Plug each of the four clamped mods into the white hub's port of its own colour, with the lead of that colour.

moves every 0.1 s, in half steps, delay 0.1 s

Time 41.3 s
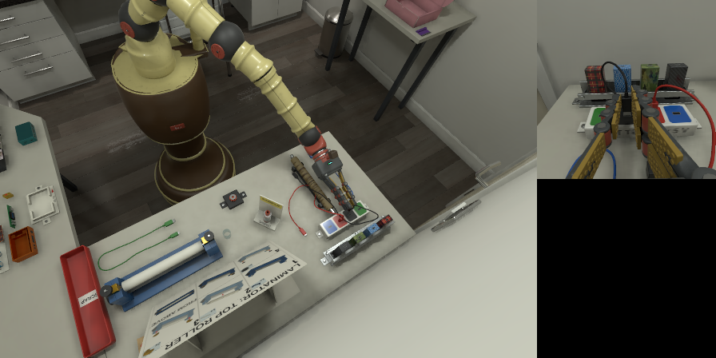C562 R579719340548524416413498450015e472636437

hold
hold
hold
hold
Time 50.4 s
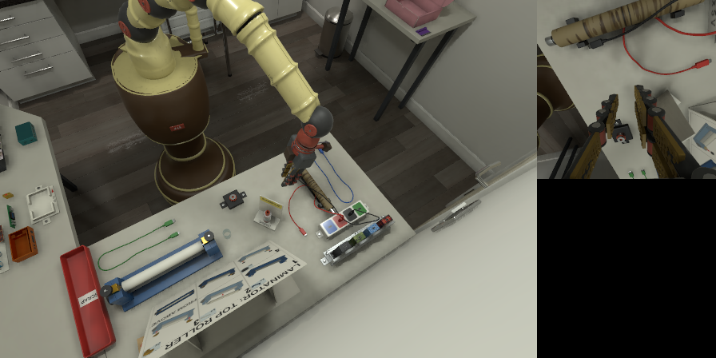C562 R524708358482598494536501407025e465586420

R507496478498460499500
R507496478498460499500
R507496478498460499500
R507498476500462500500
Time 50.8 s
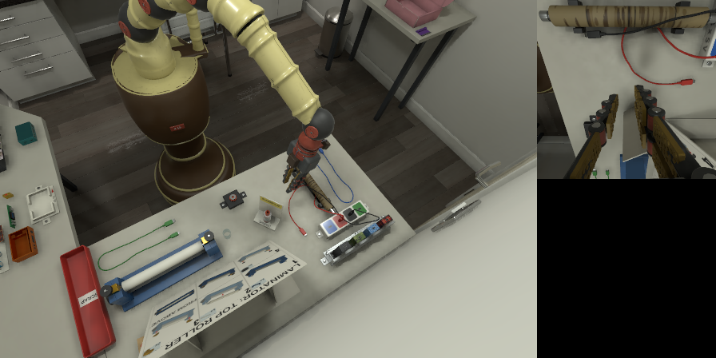C562 R526708353485598489561500420025e465587419

R508496477500462500500
R508496477500462500500
R507496478498460499500
R506496477498460499500
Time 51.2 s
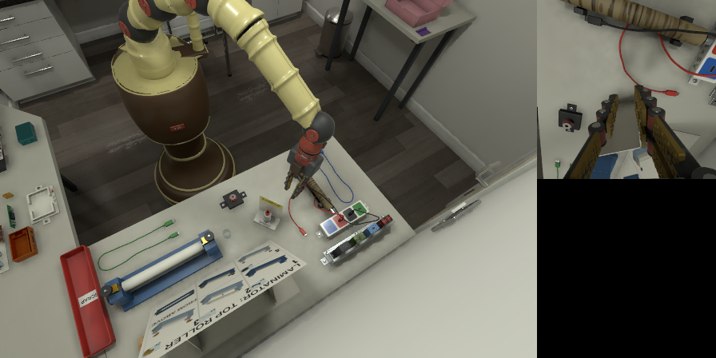C562 R529708348488598485580500440025e465588418

R506496477498462499500
R507496476500462500500
R507498476500462500500
R507500476500460500500
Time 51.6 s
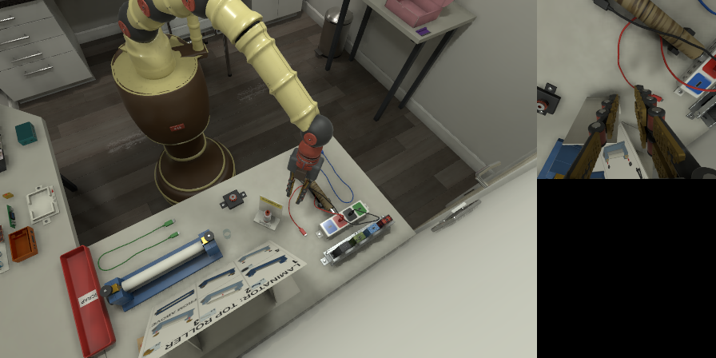C562 R530708343493598483594501465025e464590416

R507500476498460499500
R507498478498462499500
R507498478500462500500
R507500476500462500500
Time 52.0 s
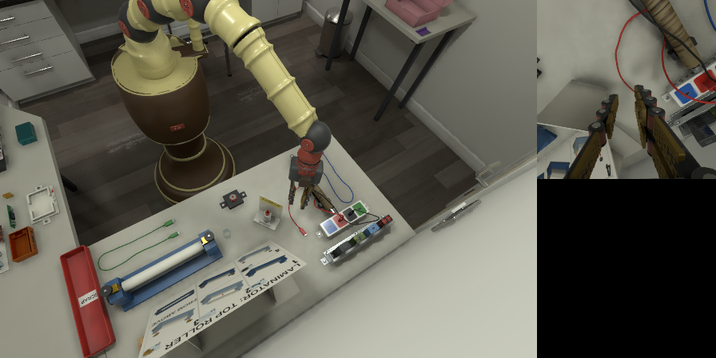C562 R533709338498598481600501492025e464591414

R507502476498460499500
R506504477498460499500
R506504477500462500500
R506504477500462500500
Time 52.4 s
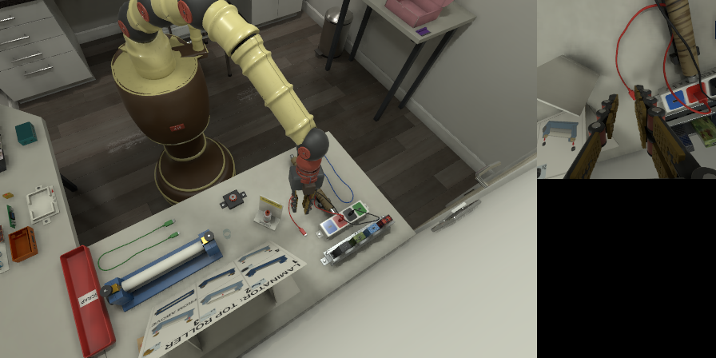C562 R534711332503598481598501520025e463594411

R506506477501460498500
R505508479499460497500
R505510479498462499500
R505512482500464500500
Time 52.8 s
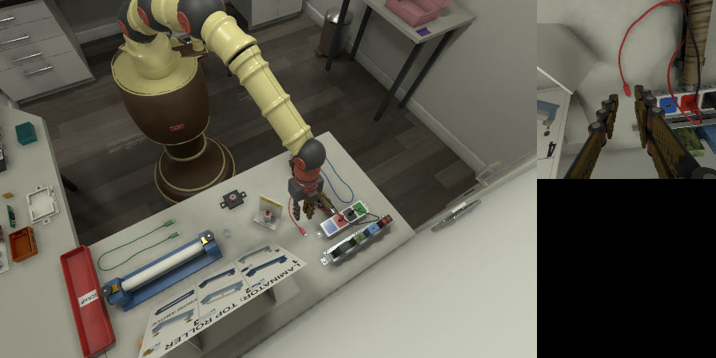C562 R536713327509598483588500547025e462598407

R505520482500470500500
R504522483498478499500
R501516491498488499500
hold
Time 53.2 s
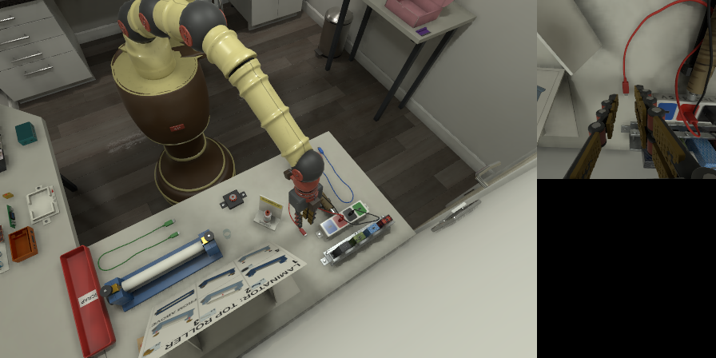C562 R537718324511598485579500561025e463603404

hold
hold
R497526501
R497554498
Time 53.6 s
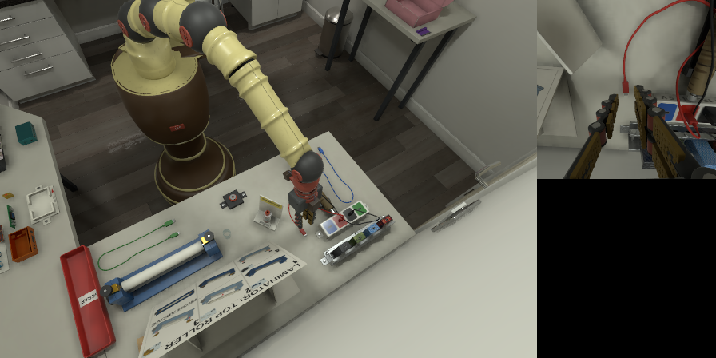C562 R538719324512598484579500561025e463604404

R497566498
R498548499
R496534502
R496522502
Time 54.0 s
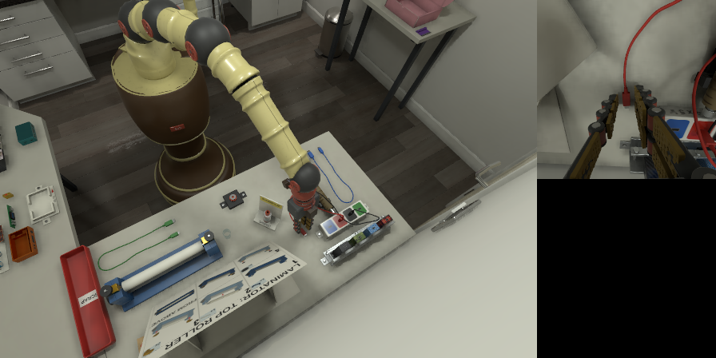C562 R538731323511598485579500561025e465611402

R496510502
hold
hold
R496498502500498500482
hold
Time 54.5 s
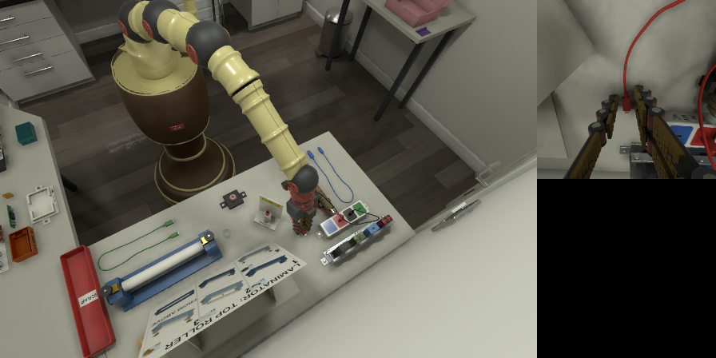C562 R537732323512598485579500561025e465612401

R496498502500500500500
hold
hold
hold
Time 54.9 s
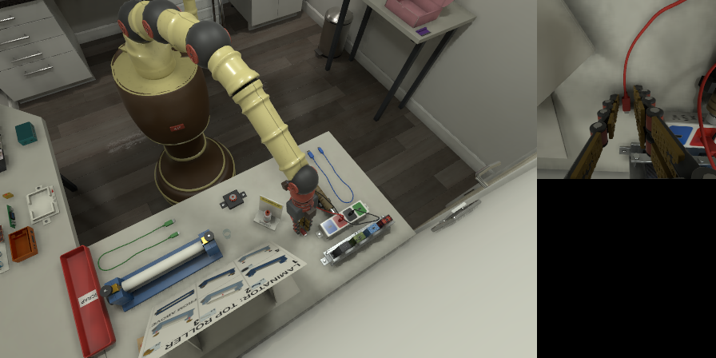C562 R537733324512598485579500561015e465612401

hold
hold
hold
hold
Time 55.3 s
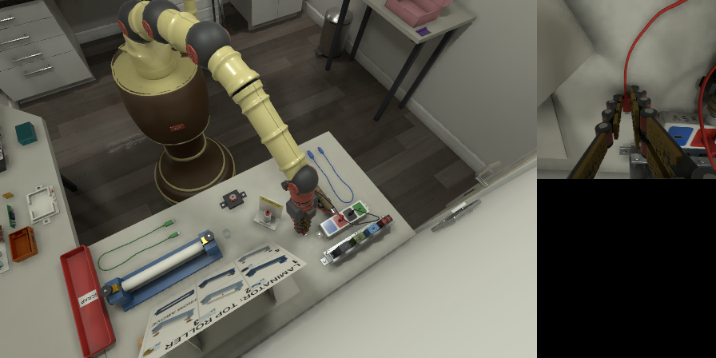C562 R537733323512598485579500561012e465612401

hold
hold
R493470510499498502500
R489444519497492505500
R492432523489484512500
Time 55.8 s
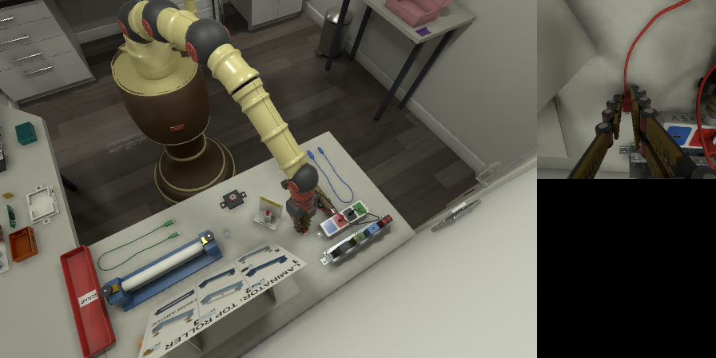C562 R537728325511598484578502563012e464607403

R492444523487478520500
R498456521486474524500
R501458520485472526500
R503458521483472525500
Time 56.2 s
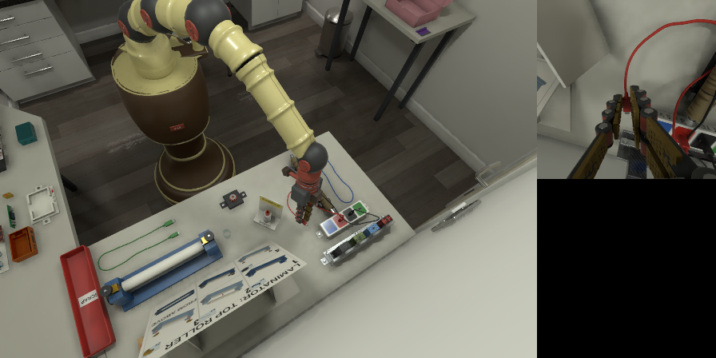C562 R536718329500597475564519575012e467601410

R504456522482472524500
R509454523484472523500
R510458524484472523500
R515460524484472523500
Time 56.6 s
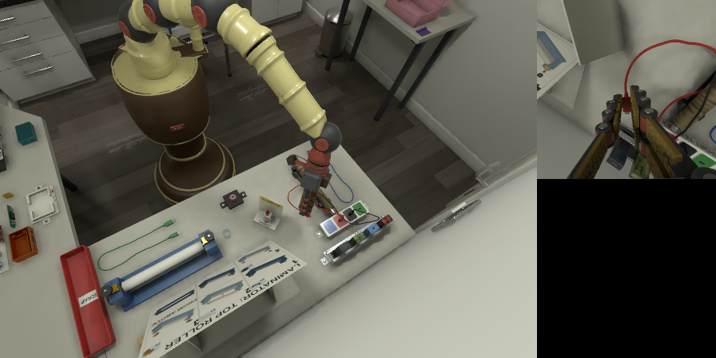C562 R539710334491593463543537582012e470597417

R517464526483472525500
R519464525483474525500
R522466524483474522500
R525468524483472522500
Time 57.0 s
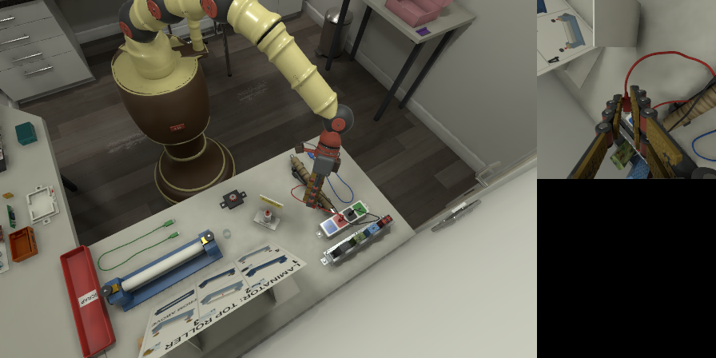C562 R543703338484585450519552583012e475595424

R527470525484472523500
R529472525484472523500
R532476521484472523500
R533478520483472522500
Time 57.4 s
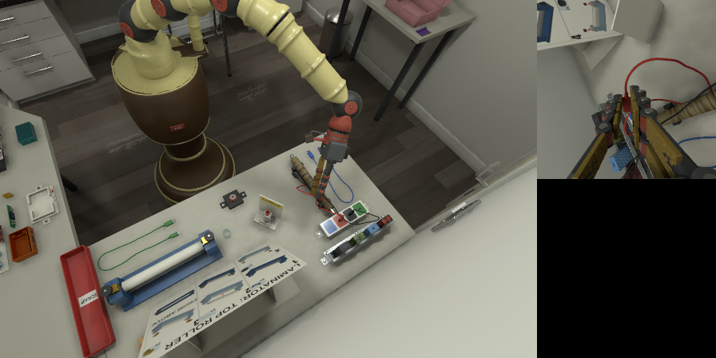C562 R550698343482576438493562578012e479596431

R534478518483472522500
R535480516483472522500
R536482515484472523500
R537486510484474523500
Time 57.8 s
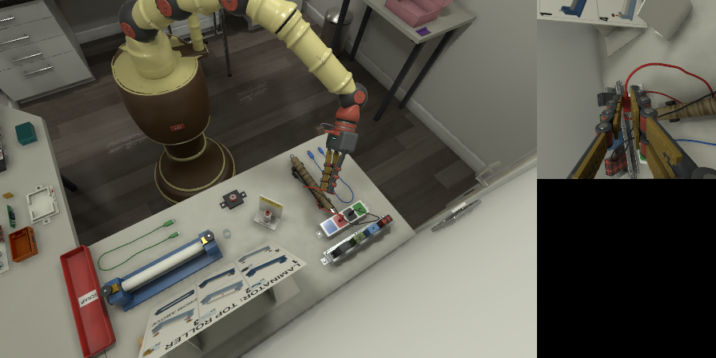C562 R558695346484566427467567567012e483599436

R538486508483472522500
R539488507483472522500
R539488507483472522500
R538490504483472522500
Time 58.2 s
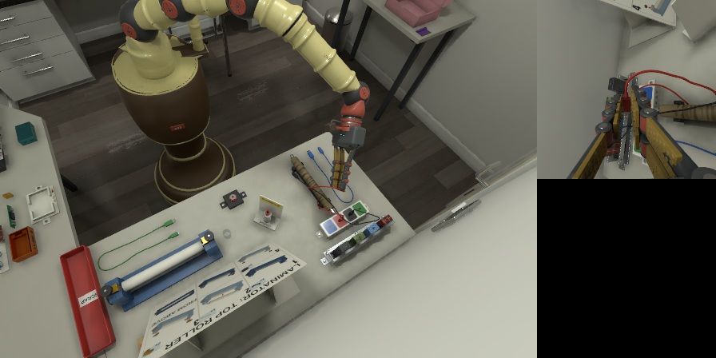C562 R566693347489555417444566551012e487604440

R538492501483470522500
R538492501483470522500
R539492500485472522500
R539496500485472522500
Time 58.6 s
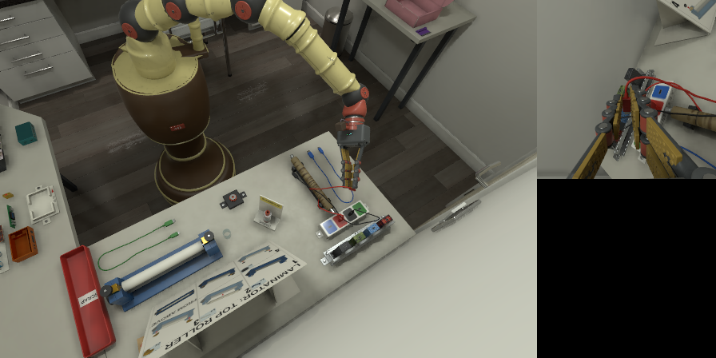C562 R575693347499544410426560530012e490608442

R538496497483472522500
R537496496483472522500
R537496496483470522500
R537496496484470523500
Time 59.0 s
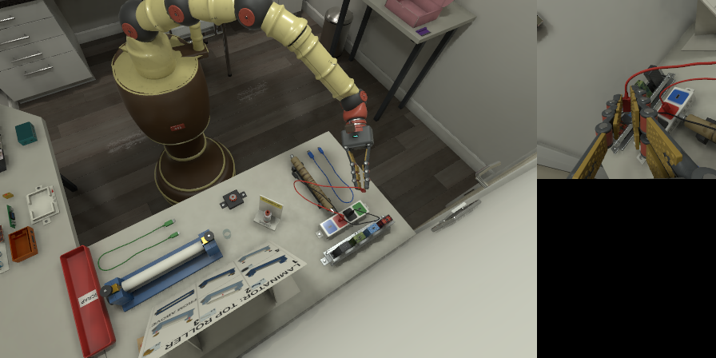C562 R584693346511534407413548508012e491612442

R536496493484472523500
R536496490484472520500
R535496487484470520500
R533500483484470523500
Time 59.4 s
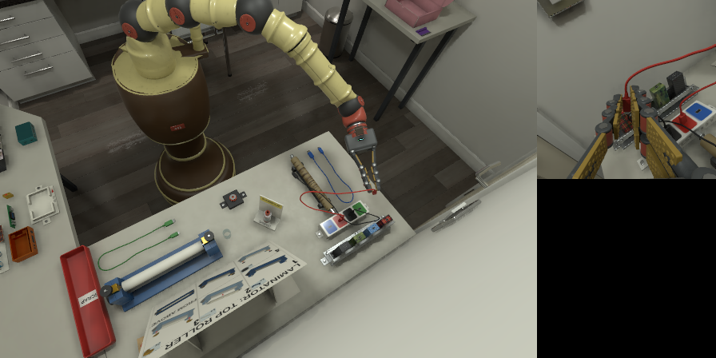C562 R592693344525527407407533485012e492615440

R531500480484472523500
R528500476483472522500
R527500475484470520500
R521504468485470522500
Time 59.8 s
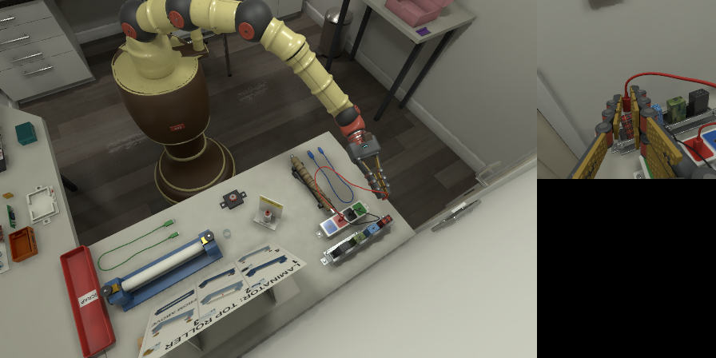C562 R599694339539521410408515464012e491619436

R517508463485472522500
R515520460489480517500
R517532461494488508500
R511538473
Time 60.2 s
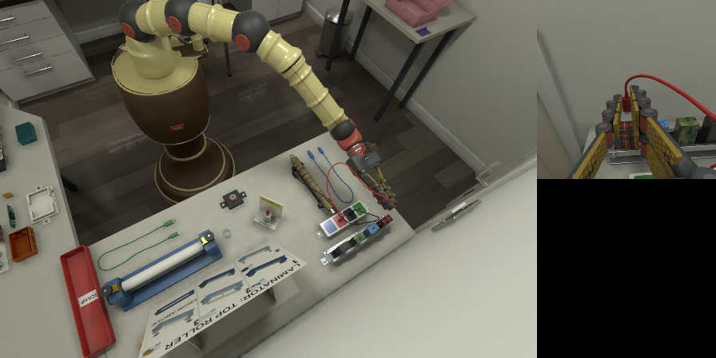C562 R604699331549520415413501450012e490626429

R502532489
R496516499
hold
R494496501500500500500
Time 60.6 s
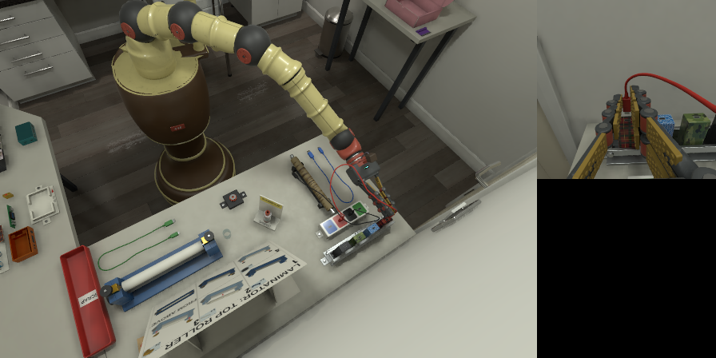C562 R604704329550520416414501449012e491631428

hold
hold
hold
hold
hold
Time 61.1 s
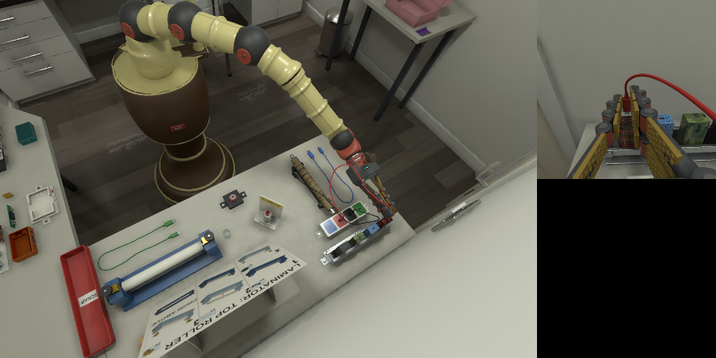C562 R604704329550520416414500449012e491631428

R496500502498498499500
R496508502
R494512501
R496510502499500497500
R496506502
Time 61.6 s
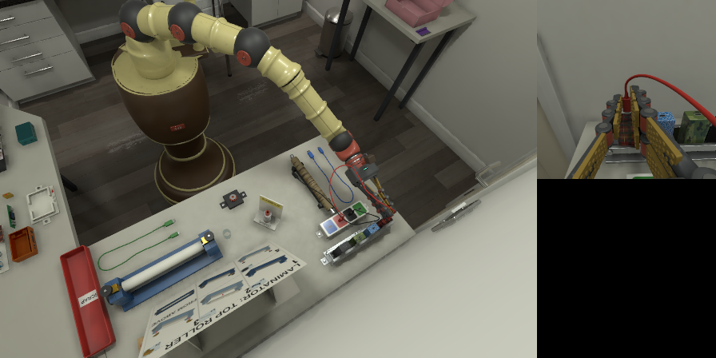C562 R604707329550519416414501449012e491634428

R496504502
R494506501
R494514501
R494520501
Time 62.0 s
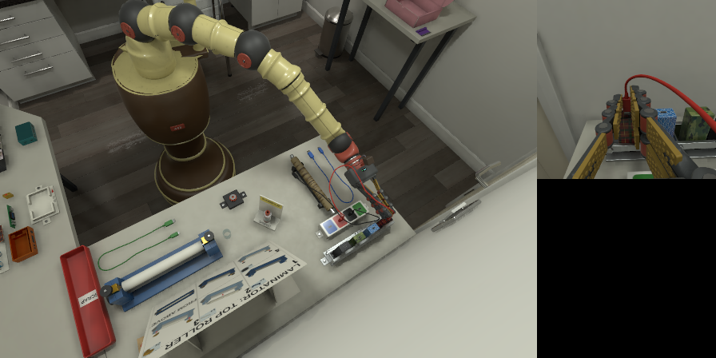C562 R604708329551518416414501449012e491636428

R496524502
R496524502
R496520502
R496510502
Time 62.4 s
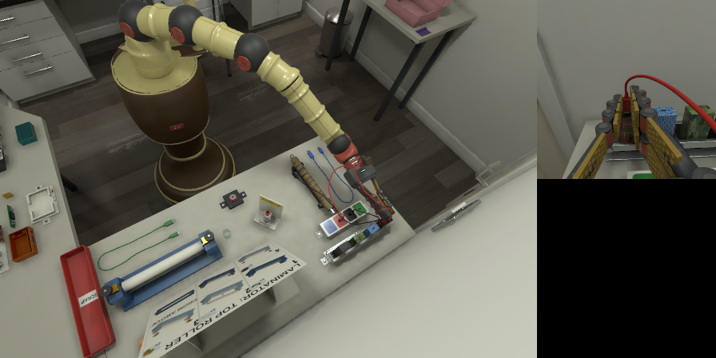C562 R604709330551517415414502449012e491638428

R497500501
R496498502
R496498502
hold
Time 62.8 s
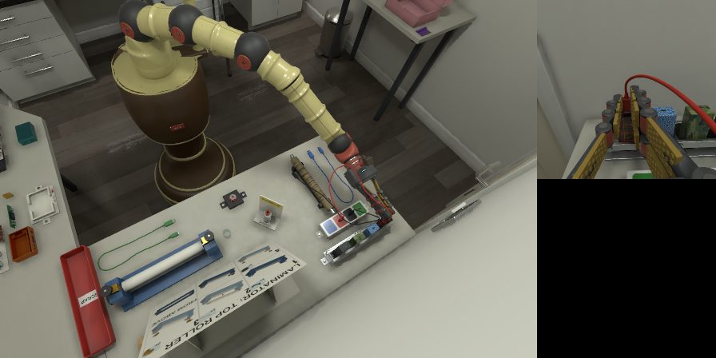C562 R604709329550519416414501449012e491636428

hold
R496506502
R496514502
R496520502
R496526502
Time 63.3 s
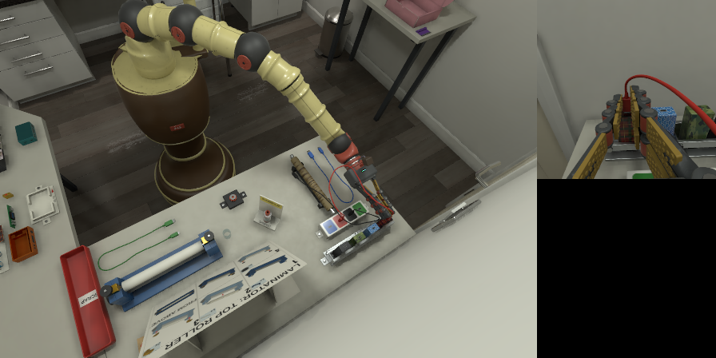C562 R604709329551517415414501449012e491638428

R496528502
R496524502
R496504502
R496492502
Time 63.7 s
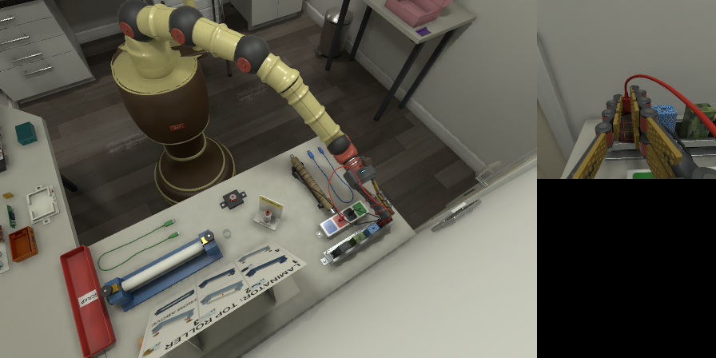C562 R604710329551517415414501449012e491639428

R496490502
hold
hold
R495492504500500500500
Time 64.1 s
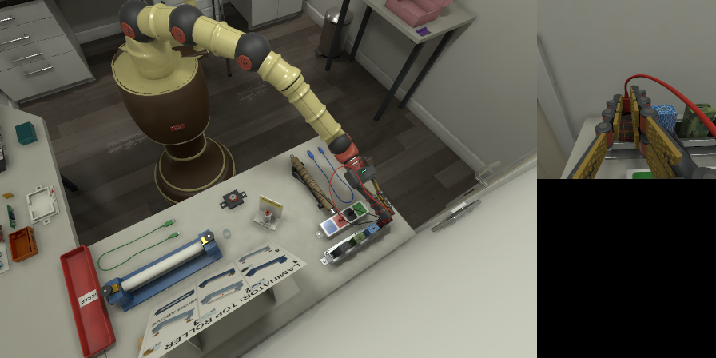C562 R605710329550519416414501449012e491636428

R496496502500500500513
hold
hold
hold
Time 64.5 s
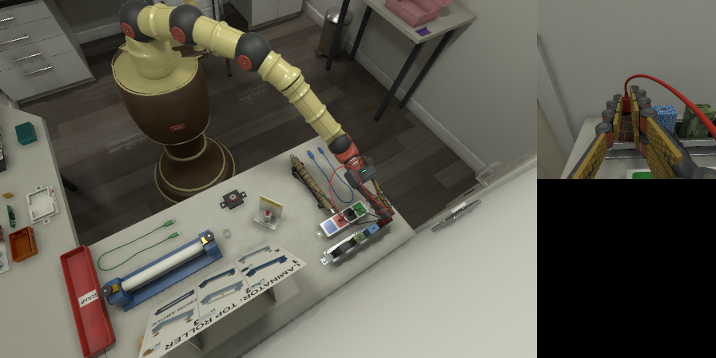C562 R605710329550519416414501449012e491636428

hold
hold
hold
hold
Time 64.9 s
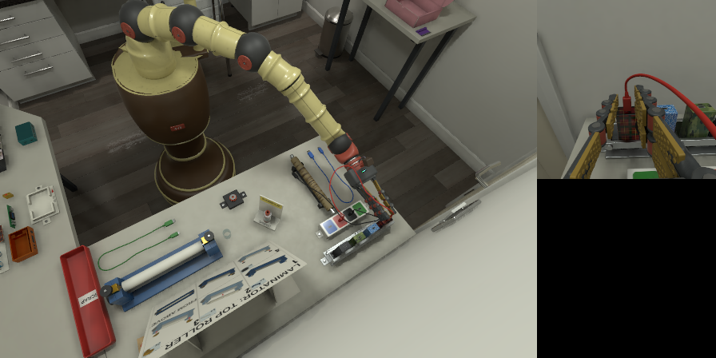C562 R605710329550519416414501449025e491636428

hold
hold
R493494503
hold
hold
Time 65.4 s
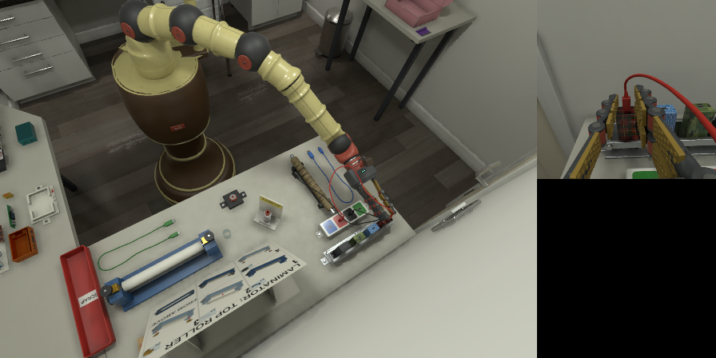C562 R604710330550519416414501449025e491636428

hold
R482492524500500500503
R467488550500502500500
R456478572500508507500
